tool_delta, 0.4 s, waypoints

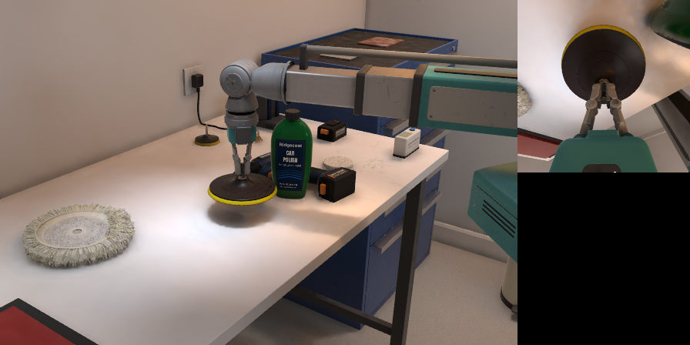R -35 481 1146, 1 100 0, 99 -1 15, 5. Camera 1388, 0 39 92, 100 0 0

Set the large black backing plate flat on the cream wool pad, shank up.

R471363500500500500495
